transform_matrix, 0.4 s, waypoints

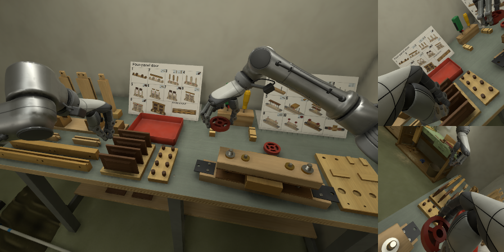R 656 -120 1034, 1 0 -100, -4 100 0, 64, tips 12 9 134, 26 89 135, 7 89 135, -11 47 60. L 573 240 1053, 0 0 -100, -94 34 0, 0, tips 18 -45 134, 26 -55 135, 6 -53 135, -11 -45 65. Base. Head -1 37. Camera 143 -1 1413, 79 -2 -61, -2 -100 0
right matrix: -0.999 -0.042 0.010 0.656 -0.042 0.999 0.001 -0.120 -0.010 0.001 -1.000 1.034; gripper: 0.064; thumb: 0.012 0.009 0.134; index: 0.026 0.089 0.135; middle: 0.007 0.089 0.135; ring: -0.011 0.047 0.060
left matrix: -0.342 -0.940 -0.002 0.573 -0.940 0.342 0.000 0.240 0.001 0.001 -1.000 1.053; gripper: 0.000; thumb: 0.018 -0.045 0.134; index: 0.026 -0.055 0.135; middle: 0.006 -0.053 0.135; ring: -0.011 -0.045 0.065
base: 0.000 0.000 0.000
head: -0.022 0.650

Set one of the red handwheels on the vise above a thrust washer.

right matrix: -0.878 -0.478 0.005 0.616 -0.478 0.878 0.006 -0.144 -0.007 0.003 -1.000 1.034; gripper: 0.049; thumb: 0.013 0.032 0.132; index: 0.025 0.078 0.134; middle: 0.007 0.077 0.133
left matrix: -0.342 -0.940 -0.002 0.573 -0.940 0.342 0.000 0.240 0.001 0.002 -1.000 1.053; thumb: 0.018 -0.048 0.133; index: 0.025 -0.053 0.134; middle: 0.006 -0.053 0.134
head: -0.025 0.650
